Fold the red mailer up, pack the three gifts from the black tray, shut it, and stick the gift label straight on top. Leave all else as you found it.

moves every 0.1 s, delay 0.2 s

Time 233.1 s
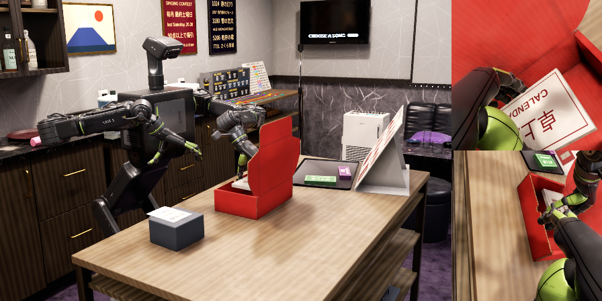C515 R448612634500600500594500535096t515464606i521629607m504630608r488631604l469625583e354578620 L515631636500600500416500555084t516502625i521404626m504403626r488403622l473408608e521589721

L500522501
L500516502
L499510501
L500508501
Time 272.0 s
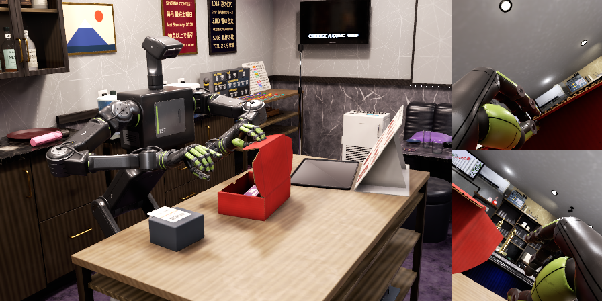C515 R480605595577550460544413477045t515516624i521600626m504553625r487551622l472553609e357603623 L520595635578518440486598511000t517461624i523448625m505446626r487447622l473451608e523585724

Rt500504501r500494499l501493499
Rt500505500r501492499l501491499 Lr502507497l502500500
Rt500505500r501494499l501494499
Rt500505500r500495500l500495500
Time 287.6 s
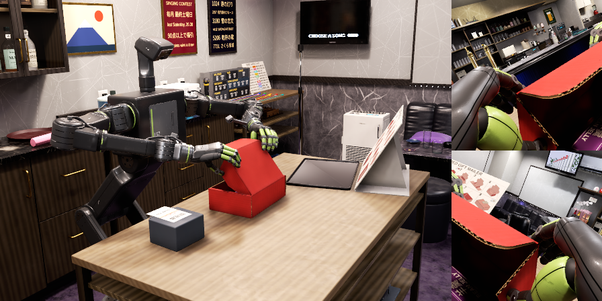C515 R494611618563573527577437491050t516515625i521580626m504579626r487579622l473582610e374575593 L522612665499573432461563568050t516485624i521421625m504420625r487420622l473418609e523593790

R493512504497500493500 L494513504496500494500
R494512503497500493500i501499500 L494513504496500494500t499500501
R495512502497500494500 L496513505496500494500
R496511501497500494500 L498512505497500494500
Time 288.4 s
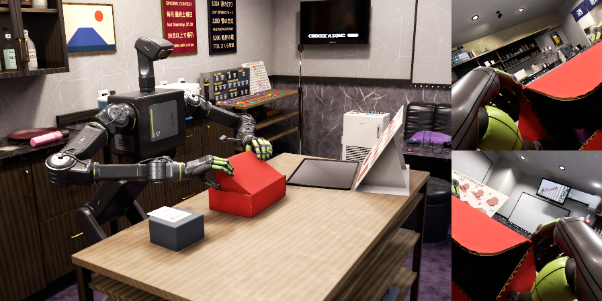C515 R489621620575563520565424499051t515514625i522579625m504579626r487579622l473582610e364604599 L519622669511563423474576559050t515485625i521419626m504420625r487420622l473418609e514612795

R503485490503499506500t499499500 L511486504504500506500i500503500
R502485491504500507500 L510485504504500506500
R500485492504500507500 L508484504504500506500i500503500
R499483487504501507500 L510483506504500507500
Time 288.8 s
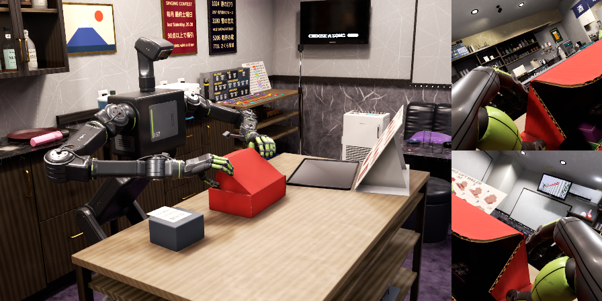C515 R489618616572566522568427497050t516514625i521580626m504579626r487579622l473582610e364600598 L523619671508566426470573562051t515486624i521420626m504420625r487420622l473418609e515606797

R499480480504501507500e501476497 L516480509504500507500i500501500
R499480475504500507500e500484498 L521480512504500507500i500499500
R498484476504500507500e500491499 L521482513504501506500
R498487481502500504500e500494499 L516487512503500504500
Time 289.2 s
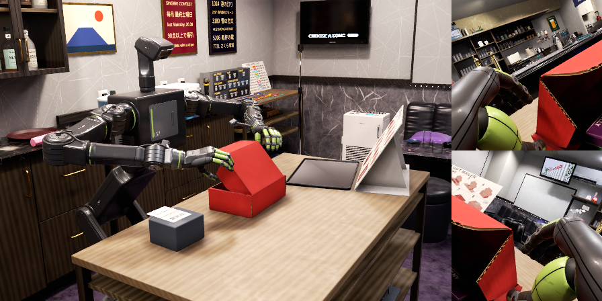C515 R489611609565572526576435491050t515514625i521579626m504579626r487579622l473582610e365587595 L529612674502572430463565566050t515486624i521422626m504420625r487420622l473418609e518593798

R498493491e500497500 L508491507
R499497499500500500500
hold
hold
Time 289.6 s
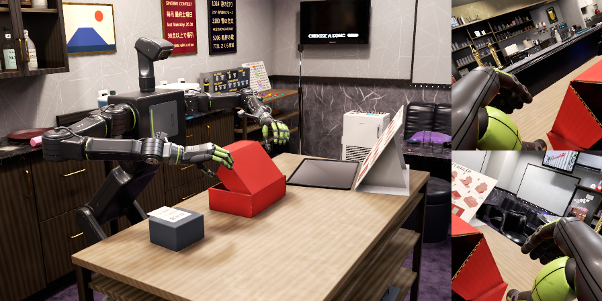C515 R488607602561574529579439490050t515514625i521579626m504579626r487579622l473582610e365584595 L535608677498574433459561568050t515486624i521421626m504420625r487420622l473418609e519581801

R506499500498498502500t500505500i500494500m500494500r500494500l500497500 L497495498502498501500t500506500i500494500m500494500r500494500l500494500
R512498499495496505500 L493490496504495501500
R519497498492495508500i500494500m500494500l500497500 L490485494507493501500t500505500
R524496497490494510500t500505500i500493500m500494500r500494499l500497500 L488481492509491502500i500498500
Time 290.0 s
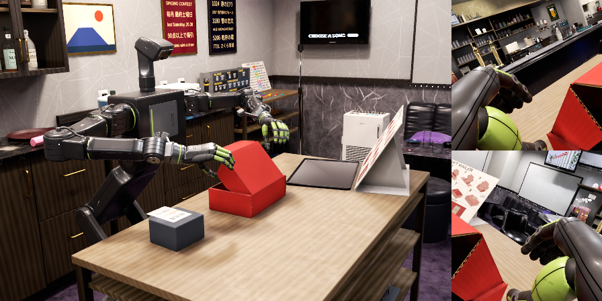C515 R490607602559576528580441492045t515516625i521577626m504576626r487577622l473580610e367584594 L534607676499575434457559569056t515489624i521418626m504417625r487418622l472415609e519581800

R528495496488493511500t500505500i500493500m500494500r500494499l500497500 L486479491510489502500
R529496496488492511500i500493500m500494500r500494500l500497500 L485478490511488502500
R529496496488492511500t500505500i500493500m500494500r500495500l500497500 L485477490511488502500e510470467
R529496497488493511500t500505500i500493500m500494500r500495500l500497500 L484477490512488502500e509468465
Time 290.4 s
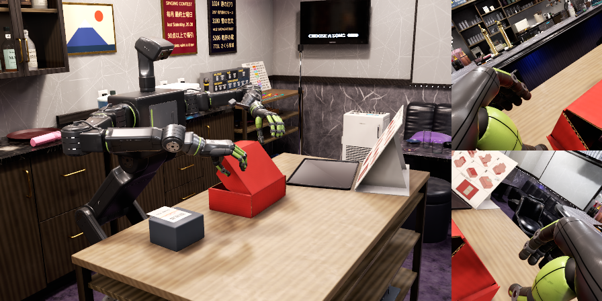C515 R502606599541589521589457511030t515523625i521567626m504568626r487568621l473576610e387578591 L529598673507585448444547569062t515492624i521415626m504414625r487415622l473412609e523573791

R532498504488493511500t499506500i500493500m500494500r500495500l500496500 L484477491512488502500e506468462
R536502513489493510500t499506499i500492499m500494499r500495500l500496500 L485478491511488502500e502467461
R535509526492495506500t500506499i500492499m500494499r500495500l500496500 L486478490511488502500
R532514535496498503500t500505500i500493500m500494500r500495500l500495500 L485478490512489502500
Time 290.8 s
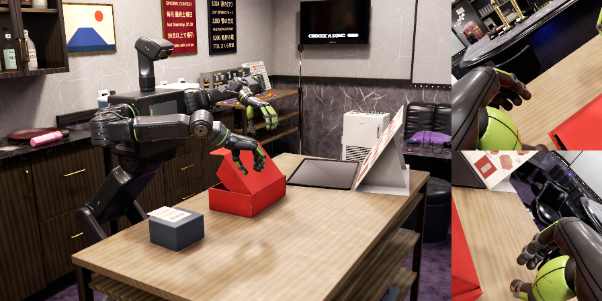C515 R514607599525596511593473525018t515528625i521560626m504562626r487563622l473572610e403573593 L523591670512592463433535565062t515492624i521415626m504414625r487415622l473412609e525562779

R527519537i500495500r500495500l500495500 L484479488512489502500
R521524535t500503500m500495500r500495500l500495500 L482482484511489502500
R511531523t500505500m500495500r500495500l500494500 L480493474508491501500
R502536511t500505500i500499500r500495500l500494500 L478503464506494500500
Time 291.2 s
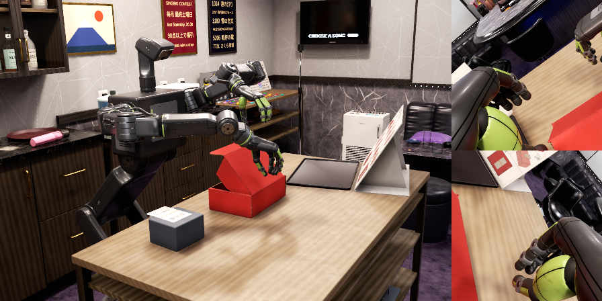C515 R528614612519598506593480530005t515533625i521552626m504555626r487557622l473567610e420572599 L517582665514597482421522557062t515492624i521415626m504414625r487415622l473412609e522548761

R497534504500500499500t500505500r500496500l500494500 L480512462503497500500e487495452
R496527503t500505500l500494500 L483515465
R496520504t500503500l500492500 L487512474
R496516504t501509497i500495498m500497499 L491509482
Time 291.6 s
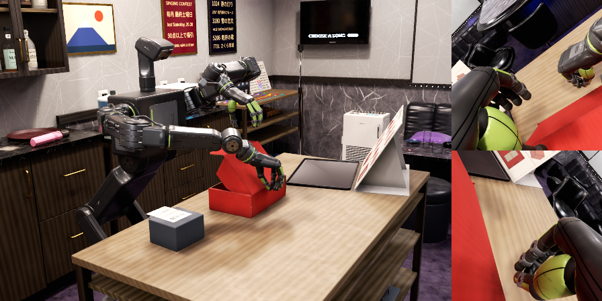C515 R529629616520598506593479529000t515538625i521551626m504551626r487552622l472560610e424577600 L508585651515599491417517553062t515492624i521415626m504414625r487415622l473412609e516542739

R497508503t502516494i499490496m500495498 L495504492
R498502502t502518492i499489495m500495497
Rt501511496i499493497m500498499
Rt501502499i500497499m500501500
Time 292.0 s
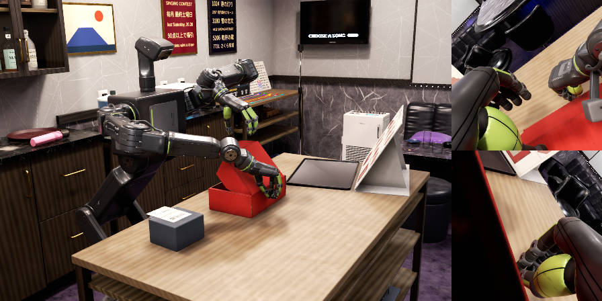C515 R528635617520598506593479529000t515543624i521551626m504549625r487551622l472552610e423580599 L505588644515598491417518553062t515492624i521415626m504414625r487415622l473412609e513544730

Rt501500499i500497499 L500499501
Ri500497499
Rt500502499m500499500 L499502502
L497508503
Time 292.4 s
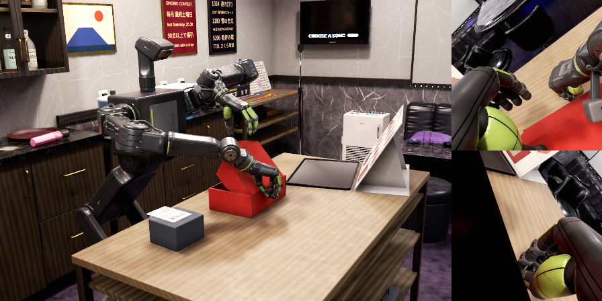C515 R528635617520598506593479529000t515542623i521551626m504550625r487551622l472552610e423581599 L505588644515598490417518553062t515492624i521415626m504414625r487415622l473412609e513544730

L496513503
L496515504
L496515504
L496515504
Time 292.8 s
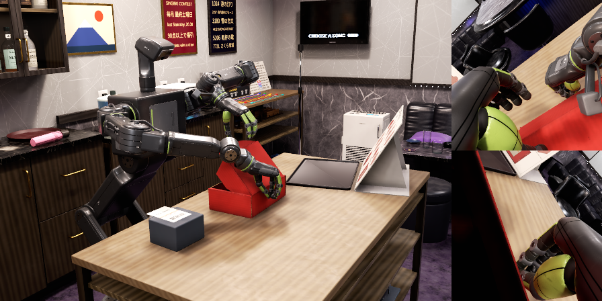C515 R528635617520598506593479529000t514541623i521551626m504549625r487551622l472552610e423581599 L504593644515598490417518553062t515492624i521415626m504414625r487415622l473412609e514545729

L496515503e501504498
L496514503
L496515503
L497516503
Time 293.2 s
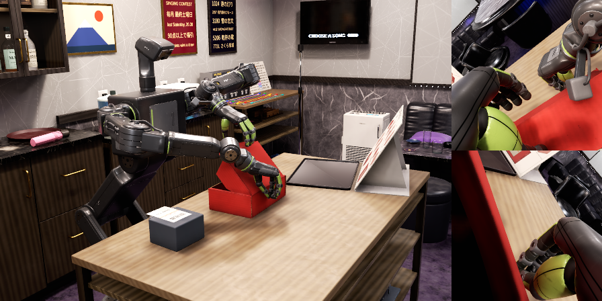C515 R528635617520598506593479529000t514541623i521551626m504549625r487551622l472552610e423581599 L503600646515598490417518553062t515492624i521415626m504414625r487415622l473412609e514548729

L498515502
L498515502
L499515502t501500501
L501514500t501499501
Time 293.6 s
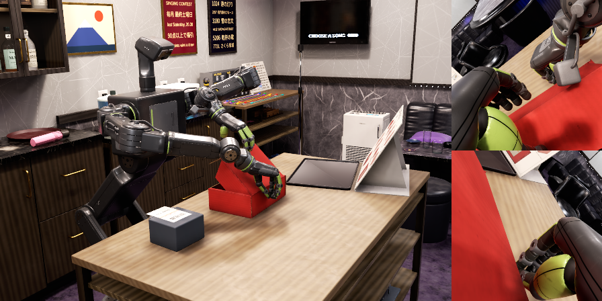C515 R528635617520598506593479529000t514541623i521551626m504549625r487551622l472552610e423581599 L501606646514599491417517553062t515492624i521415626m504414625r487415622l473412609e515551728

L503513499
L505513499t501497500
L505512499
Rt501503500 L505512498499500499500t501495500
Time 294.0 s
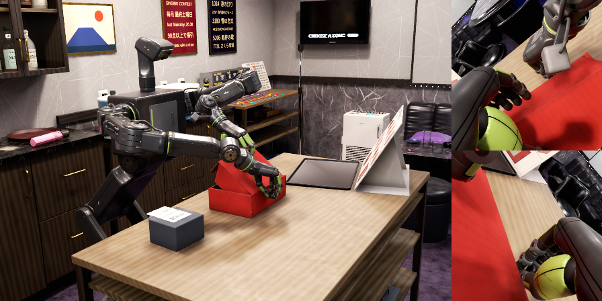C515 R528635617520598506593479529000t514541623i521551626m504549625r487551622l472552610e423581599 L502613646514599491417517553065t515495625i521415626m504414625r487415622l473412609e516555726

L503512499498500497500e500504497
L499513502497500494500t501494500
L496513504496500492500t501493500
R500499501t501503499 L494514504495500492500t501492500
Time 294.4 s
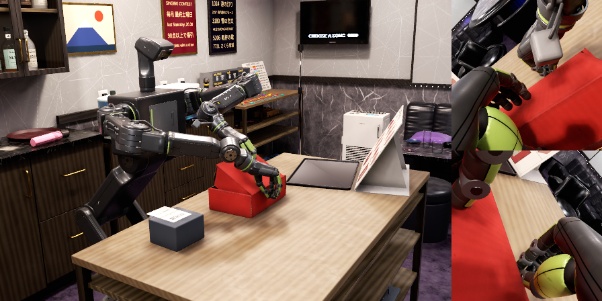C515 R528635617520598506593479530000t514541624i521551626m504549625r487551622l472552610e423581599 L503618645516598489417520553065t515495624i521415626m504414625r487415622l473412609e517557726

L495512504495500493500
L496509503t501493500
L497504502500500501500
L499501502504500506500m501502500
